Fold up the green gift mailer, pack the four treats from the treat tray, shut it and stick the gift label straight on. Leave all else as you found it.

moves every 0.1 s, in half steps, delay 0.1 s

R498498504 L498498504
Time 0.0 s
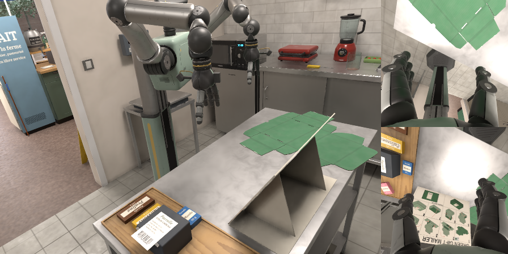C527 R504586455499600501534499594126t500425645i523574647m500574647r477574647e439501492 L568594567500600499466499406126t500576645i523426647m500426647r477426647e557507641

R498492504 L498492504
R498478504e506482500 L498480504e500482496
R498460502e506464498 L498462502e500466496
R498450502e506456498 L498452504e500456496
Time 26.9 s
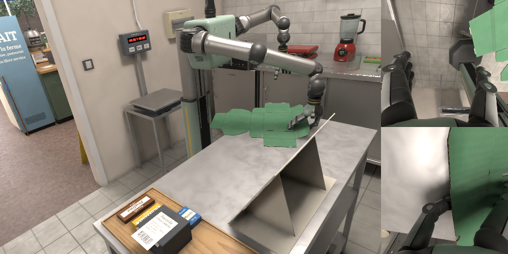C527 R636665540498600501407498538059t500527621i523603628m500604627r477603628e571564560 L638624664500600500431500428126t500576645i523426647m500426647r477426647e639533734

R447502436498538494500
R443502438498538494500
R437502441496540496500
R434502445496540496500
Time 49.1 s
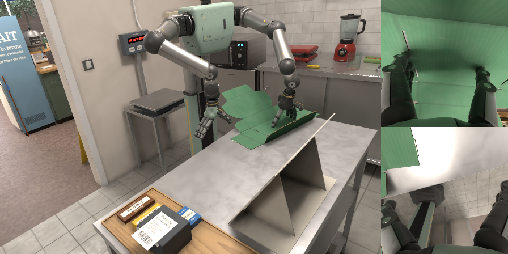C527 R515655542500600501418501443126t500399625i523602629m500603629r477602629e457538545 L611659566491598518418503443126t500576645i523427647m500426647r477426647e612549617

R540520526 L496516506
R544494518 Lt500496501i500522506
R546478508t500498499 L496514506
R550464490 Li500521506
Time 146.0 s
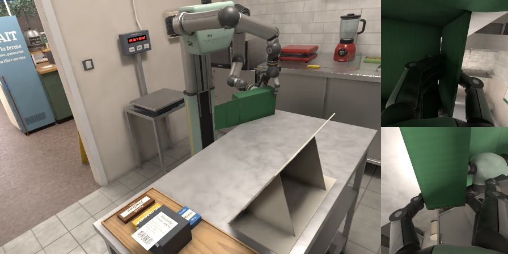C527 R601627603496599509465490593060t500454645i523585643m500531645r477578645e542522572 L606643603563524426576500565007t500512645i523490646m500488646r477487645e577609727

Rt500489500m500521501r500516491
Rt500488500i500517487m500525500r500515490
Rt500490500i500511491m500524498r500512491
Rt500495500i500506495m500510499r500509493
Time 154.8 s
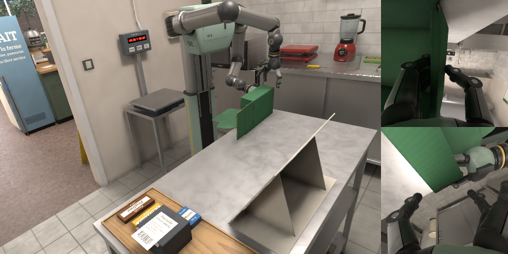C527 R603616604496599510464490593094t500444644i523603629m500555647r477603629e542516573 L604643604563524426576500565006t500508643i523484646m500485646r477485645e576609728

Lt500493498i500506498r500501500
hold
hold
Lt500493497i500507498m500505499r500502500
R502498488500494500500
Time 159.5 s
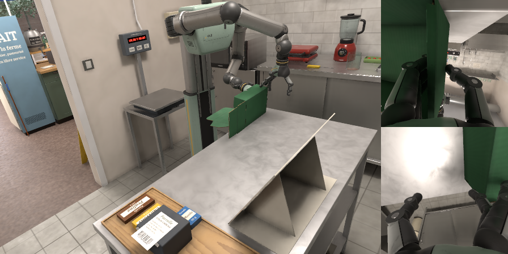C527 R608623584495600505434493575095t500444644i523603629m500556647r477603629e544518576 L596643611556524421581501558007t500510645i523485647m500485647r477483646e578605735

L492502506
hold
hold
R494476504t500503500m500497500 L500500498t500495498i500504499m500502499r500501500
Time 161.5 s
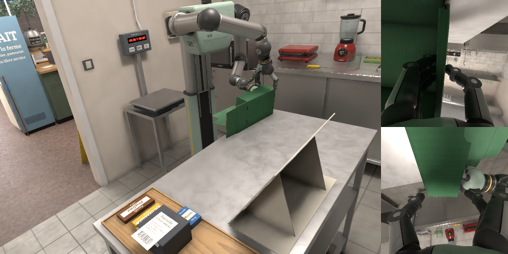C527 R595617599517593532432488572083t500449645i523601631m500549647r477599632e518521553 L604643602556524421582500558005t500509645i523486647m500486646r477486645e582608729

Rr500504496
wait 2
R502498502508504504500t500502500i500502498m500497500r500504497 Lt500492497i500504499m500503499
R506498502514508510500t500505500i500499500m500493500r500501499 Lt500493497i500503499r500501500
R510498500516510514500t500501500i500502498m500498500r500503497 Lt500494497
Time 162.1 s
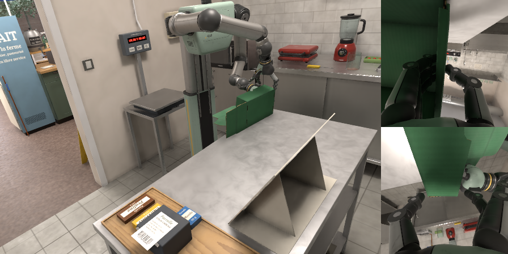C527 R596617600515592535434483573081t500449645i523600631m500548647r477600632e518522553 L604643602556524421582500558005t500509645i523486647m500486646r477486645e582608729

R510498500516510512500m500501500r500502498 Lm500502499
R508502502514508512500t500499500i500503498 Lt500495498m500502500r500501500
R506506502512506510500i500503498 Li500503500r500500499
R502516504510504506500i500504497 Lr500499500
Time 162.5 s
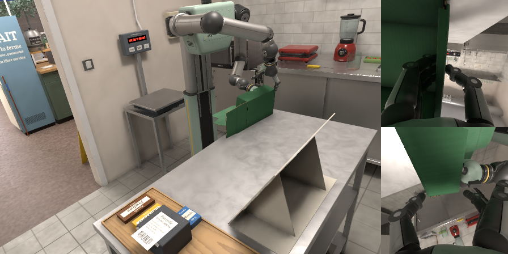C527 R598618600509589545442468574079t500450645i523600631m500547647r477602630e522525555 L604643602556524421582500558006t500509645i523486647m500486647r477485646e582608729

R498524506506500504500 Li500502499
R494518508500498500500 Li500503499
R490508512494500496500e496496496 L496500504
R486504514490502492500 L494498506t500496498
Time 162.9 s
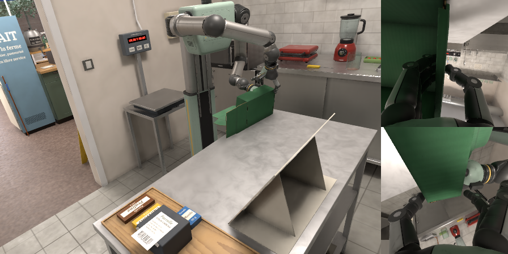C527 R598621601508588547442466574079t500450645i523602629m500547647r477602630e523528556 L604643602556524421582500558006t500509645i523486647m500486647r477485646e582608729

R486502516490502492500 L494498506
R486502516492500494500 L494500506
R488504514492500494500t500502500 L494500504
R492508510492502494500 L498500502
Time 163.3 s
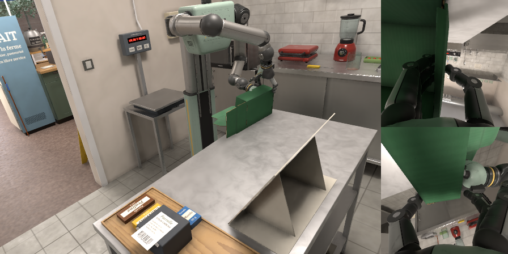C527 R596622604514591539441476577082t500447645i523603629m500547647r477602630e520527554 L603643603556524421582500558006t500509645i523485647m500486647r477485645e581607730

R494510508492504494500t500504500
R496512506492504494500t500505500
R496512506492504496500t500506501
R496512506492504496500t500507501
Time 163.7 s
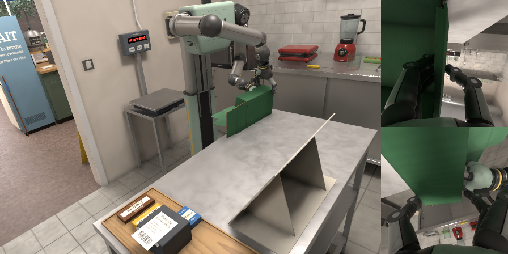C527 R596625604519593533442484580082t500448644i523603629m500547647r477602630e519528553 L603643603556524421582500558006t500509645i523485647m500486647r477485645e581607730

R496512506494504496500
R496508506496502498500
Rt500507500
hold
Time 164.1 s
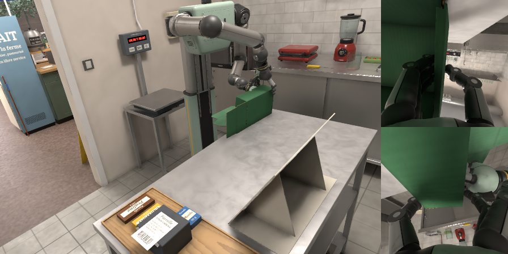C527 R596626604522593529443488582081t500449645i523603629m500547647r477602630e519528553 L603643603556524421582500558006t500509645i523485647m500486647r477485645e581607730

Rt500507500
Rt500503500m500498500
Rt500501500m500495500
Rt500501500
Rt500501500m500495500
Rm500495500 Li500503499
Rm500495500
Rm500495500
Rt500507501i500499501
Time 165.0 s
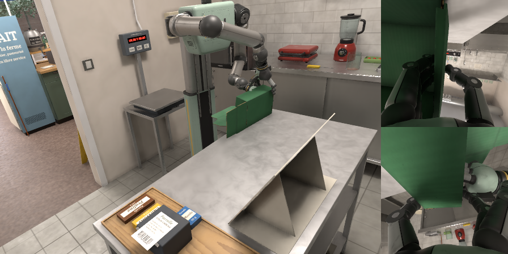C527 R596626605521593529443488581077t500446644i523603629m500540647r477602630e519528553 L603643603556524421582500558006t500509645i523485647m500486647r477485645e581607730

Rt500512501i500495505m500490499r500495504
Rt500515501i500494505m500485498r500494505
Ri500494505r500494505
Ri500494505r500494505
Rt500513500i500494505r500494505
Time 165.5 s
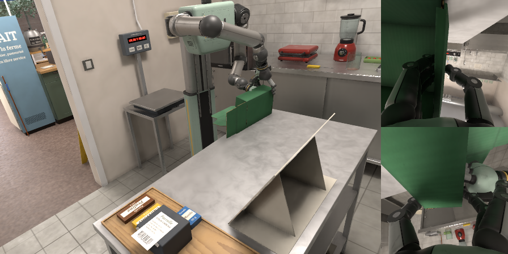C527 R596626605522593529443488581075t500448645i523597634m500540647r477596634e519528553 L603643603556524421582500558006t500509645i523485647m500486647r477485645e581607730

Ri500493505r500493505
Rr500493504
hold
Ri500496502r500495503
Ri500496503r500493504
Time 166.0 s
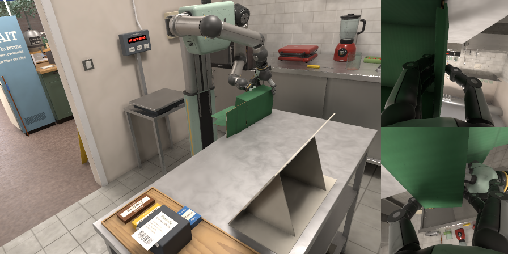C527 R596626605522593529443488581074t500448645i523589640m500540647r477587640e519528553 L603643603556524421582500558006t500509645i523485647m500486647r477485645e581607730

Ri500495503
Rt500516500i500497501m500480497r500497501
Rt500527497i500502498m500465490
Rt500536494i500501499m500454483r500499500
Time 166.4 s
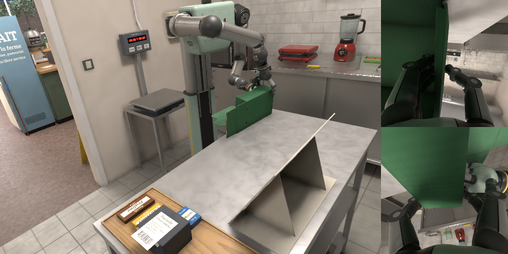C527 R596626605522593529443488581074t500448645i523584643m500540647r477581644e519528553 L603643603556524421582500558006t500509645i523485647m500486647r477485645e581607730

Rt500536494i500496502m500454483r500498501
Rt500539491m500463483
Rt500540490m500479493r500498501
Rt500539491i500495502m500484497r500498501
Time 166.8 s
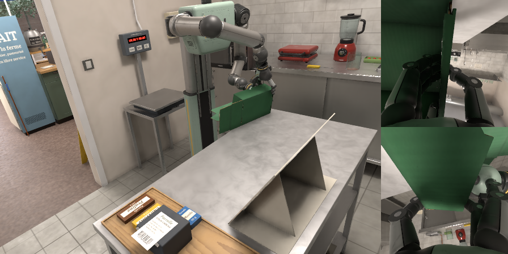C527 R596627604522593528444489582040t500454645i523584642m500511638r477580644e519528553 L603643604556524421582500558006t500509645i523486647m500486647r477486644e581607731

Rm500486498
Rt500538491i500494503m500483494
Ri500493503m500480491 Lm500502499r500497502
hold
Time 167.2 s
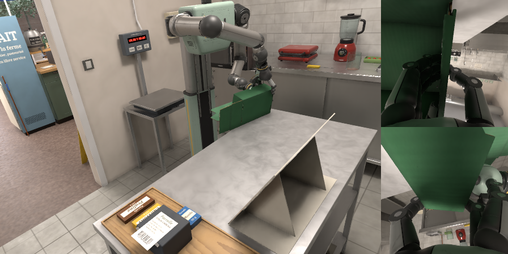C527 R596627604522594527444489582041t500455645i523585641m500513641r477578645e519528553 L603643604556524421582500557006t500509645i523486647m500486647r477486644e581607731

R498498502500500500500
Ri500494503m500482493
Ri500495503m500484495
hold
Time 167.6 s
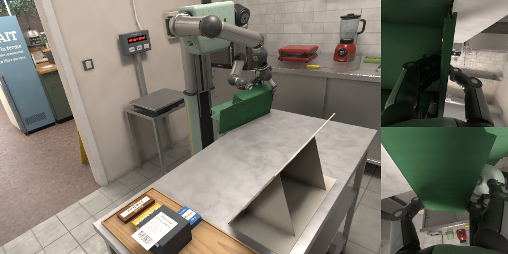C527 R597627603523594526444491582036t500456645i523587640m500510640r477578645e519528553 L603643604556524421582500558006t500509644i523486647m500486646r477486645e581607731

hold
Rt500524496i500496502m500489496
Rt500505500i500499501m500497499
Rt500499500i500499500m500500499
hold
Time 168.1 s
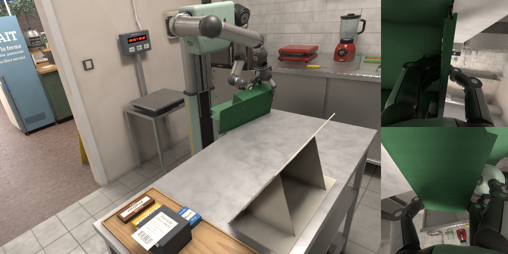C527 R597627603523594526444491582038t500456645i523588640m500511641r477578645e519528553 L603643604556524421582500558006t500509644i523486647m500486646r477486645e581607731

Rt500501500m500501500
Rt500502500i500501500
Rt500501500i500501500m500504500
Rt500497500i500507496m500515503r500510495
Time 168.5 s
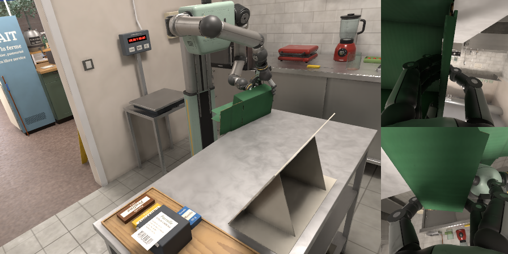C527 R596627603523594527444490582045t500451644i523587640m500513641r477578645e519528553 L603643604556524421582500558006t500510645i523486647m500486646r477485645e581607730

Rt500493501i500510494m500529505r500514492
R498498502t500489500i500511493m500533504r500514492
Rt500485500i500508493m500528503r500513491
Rt500487500i500505496m500522501r500512491
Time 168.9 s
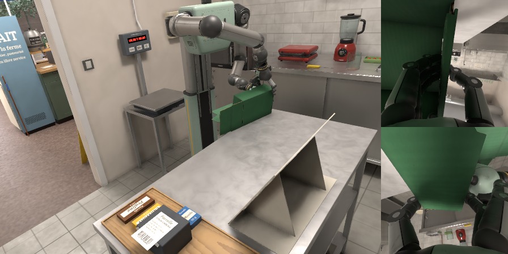C527 R596627604522594527444489582074t500445645i523597634m500537646r477590639e519528553 L603643603556524421582500558007t500510645i523486647m500486646r477485645e581607730

Rt500493500i500504496m500510500
Rt500499500i500503498m500503500
Rt500503500i500504496m500499500
Rt500503500r500501499
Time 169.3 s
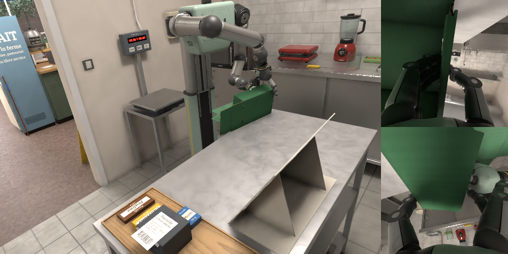C527 R596627604522594527444489582104t500434645i523599632m500556647r477601630e519528553 L603643603556524421582500558006t500510645i523486647m500485646r477485646e581607730

Rt500503500i500502498r500501499
Rt500503500i500501499
Rt500503500
Rt500503500
Rt500503500
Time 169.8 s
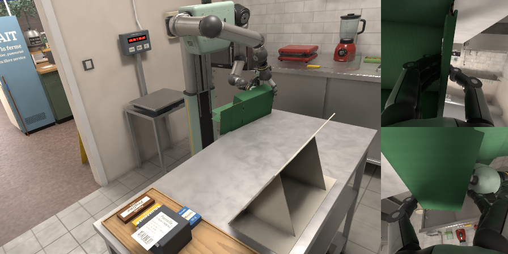C527 R596627604522594527444489582097t500441645i523602629m500555647r477602629e519528553 L603643603556524421582500558006t500510645i523486647m500485646r477485646e581607730

Rt500503500
R496494502t500503500
R492484506502498500500
R490474508504498502500
R490470506
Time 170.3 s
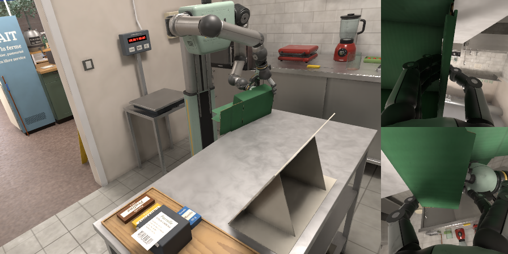C527 R595625604522593529443488581095t500443645i523602629m500555647r477602629e519528553 L603643603556524421582500558007t500510645i523486647m500485646r477485645e581607730

R490470502500498502500t500502500
R490472496492496508500
R488474492488494514500t500503500
R488474492484494516500
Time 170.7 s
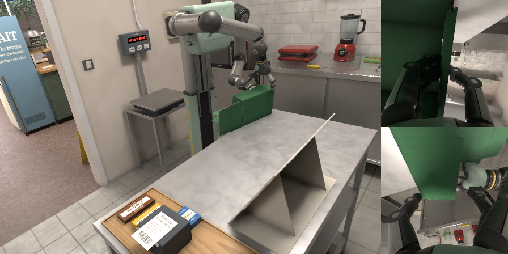C527 R593619604517595526442488581094t500443645i523602629m500555647r477602629e519523553 L603643603556524421582500558006t500509645i523486647m500485646r477484646e581607730

R490478492484494516500t500501500
R494488496
R496496500
hold
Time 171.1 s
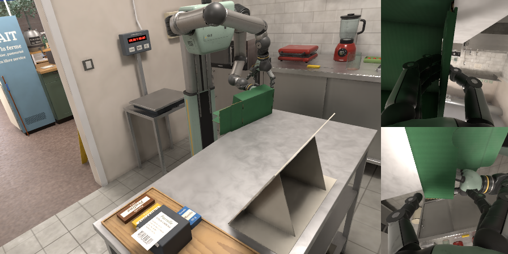C527 R592615602508598519440489580093t500444645i523602629m500555647r477602629e525517558 L603643603556524421582500558006t500509645i523486647m500485646r477484646e581607730

hold
R494506508502506502500
R490512514506514504500
R492516512
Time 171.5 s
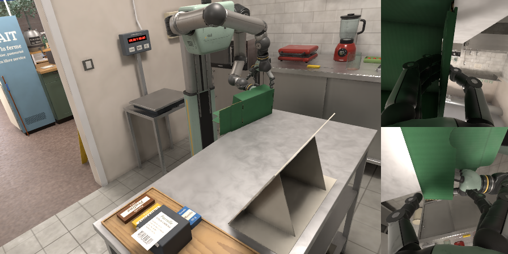C527 R591616603507598520443488581093t500444645i523602629m500555647r477602629e525517558 L603643603556524421582500558006t500509645i523486647m500485646r477484646e581607730

R494514504502504502500
Lt500495498i500502500m500502500r500500501
R496502502
R496502502500500500500t500500501
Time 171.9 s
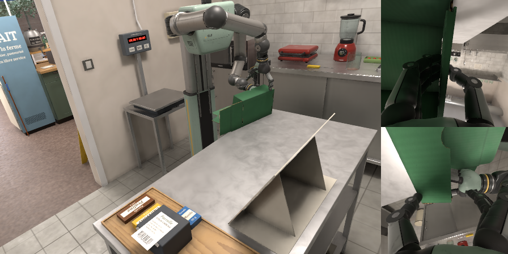C527 R591618604507597521446486583094t500444645i523602629m500555647r477602629e525520557 L603643603556524421582500558007t500509645i523485647m500485647r477484646e581607730

hold
hold
R496506502
R496508502t500501500
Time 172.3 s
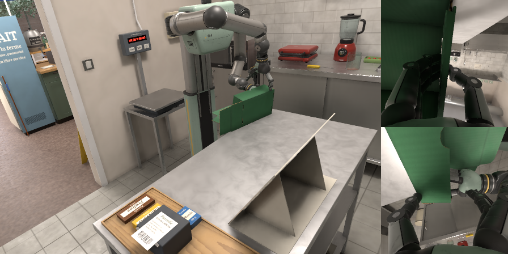C527 R591619604508598521446486583094t500443645i523602629m500555647r477602629e525520557 L603643603556524421582500558006t500509644i523485647m500485647r477484647e581607730

R496508502
R494508502
R494510502
hold
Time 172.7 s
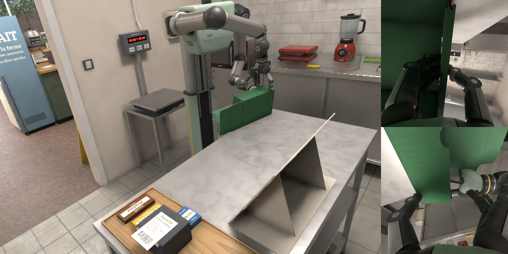C527 R591619604508598520446487583095t500443645i523602629m500555647r477602629e525520557 L603643603556524421582500558006t500509644i523485648m500485647r477484647e581607730

Rt500502500
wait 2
R494510502 L496498504500502500500
Rt500502501 L494498506500504500500t500496499i500503499r500501499
R494510502 L492498510500506500500
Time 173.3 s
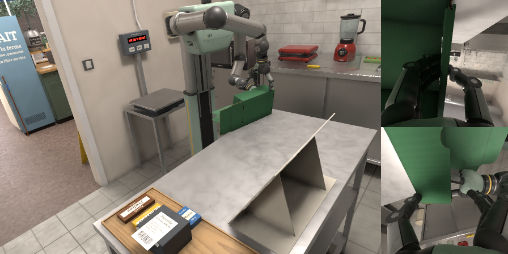C527 R591620604509598520446488583094t500444644i523602629m500555647r477602629e525520557 L603643603556524421582500557006t500509644i523485648m500485647r477484647e582607730

R494512502 L488498516500510500500r500500499
L486498520500512500500
L486500522500514500500t500497498
L486502524500514500500
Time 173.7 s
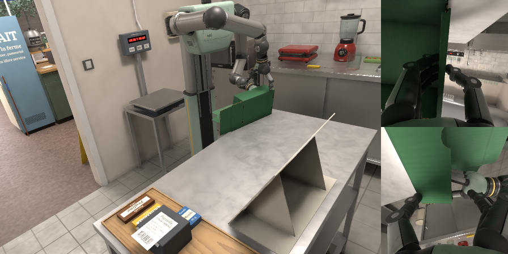C527 R591620604509598519446488583093t500444644i523602629m500555647r477602629e525520557 L602643606550524417585500552006t500509645i523485648m500485647r477484646e586605734

Rt500501502 L486500522500514500500m500502499
L486500520500512500500
L488500518500510498500
L492498516500508498500
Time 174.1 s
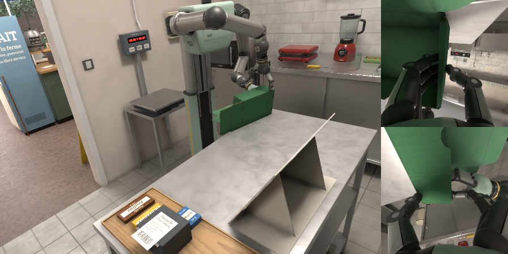C527 R591620604509598519446489583093t500444645i523602629m500555647r477602629e525520557 L599643610541524412591501543007t500510645i523485648m500485647r477484646e593600740

L494498512502506500500
hold
hold
hold
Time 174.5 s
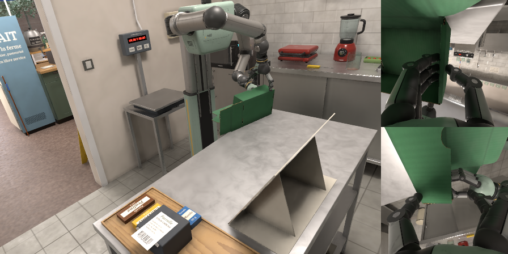C527 R591620604509598519446489583093t500444645i523602629m500555647r477602629e525520557 L598643612538524411592500539008t500510645i523484648m500484647r477484646e595599742

L498500502t500493498i500506498m500504499r500502500
Rt500500501 Lt500488495i500509497m500507498r500505499
Lt500485493i500511496m500509497r500506498
hold
Lt500486493r500505498
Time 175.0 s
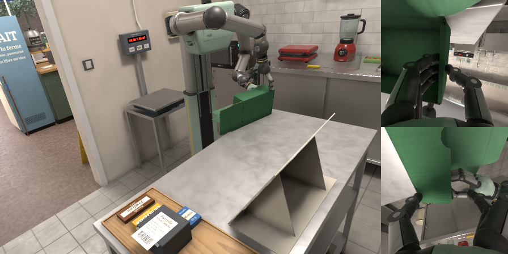C527 R591620604509598519446489583093t500444645i523602629m500555647r477602629e525520557 L598643612538524411592500540005t500508644i523485648m500485647r477486646e595599741

Rt500500501 Li500511496r500505499
Rt500499500 Lm500508497
hold
hold
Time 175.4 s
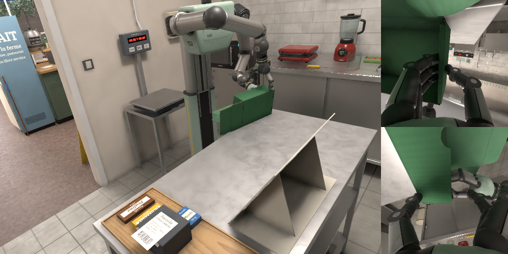C527 R591620604509598519446489583093t500444645i523602629m500555647r477602629e525520557 L598643612538524411592500540005t500508644i523485648m500486647r477486646e595599741

R502502500504500504500t500503500m500497500
R512494496502500504500i500500501m500494500
R524498496502500502500t500514501i500496504m500478500r500496504
R530504500t500526499i500494505m500461495r500494505
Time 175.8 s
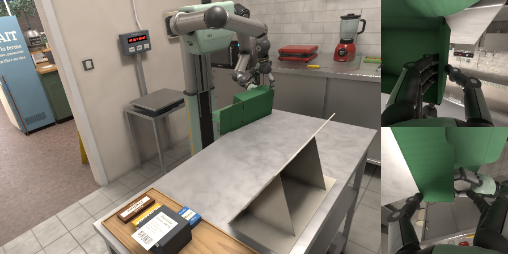C527 R593619603508598519446488583087t500446645i523603629m500551647r477602629e526520558 L598643612538524411592500540004t500508644i523485648m500486647r477486646e595599742

R522514502t500529497i500492506m500460492r500494505 L498500500
R512522506t500492499i500503497m500516500r500503497
R504534506t500488499m500520500
R500542508t500485499m500521499
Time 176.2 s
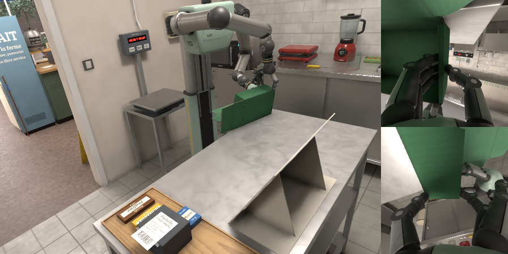C527 R598622603508598519446489584076t500452645i523600631m500545647r477601631e530522561 L598643612538524411592500540004t500508644i523485648m500486647r477487646e595599742

R500530506t500489499m500514498
Rt500497500m500501500
Rt500502501m500496501
Rm500494501
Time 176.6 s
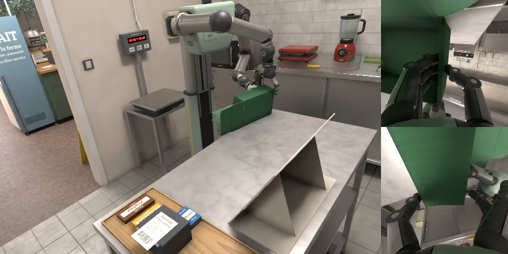C527 R598626604508598520446487583093t500445644i523602629m500555646r477603629e531525562 L598643612538524411592500540004t500507644i523485648m500486647r477486646e595599742

hold
Rt500501500
hold
R498498502 Lt500488494i500511495
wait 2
R496498500
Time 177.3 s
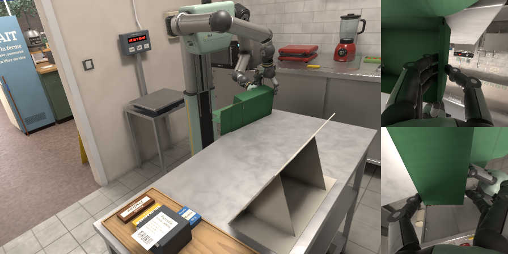C527 R598626604508598520446487583087t500447645i523602629m500551647r477603629e531525562 L598643612538524411592500540004t500508644i523485647m500486647r477486646e595599742

hold
R498496500
R502494502
R504494502
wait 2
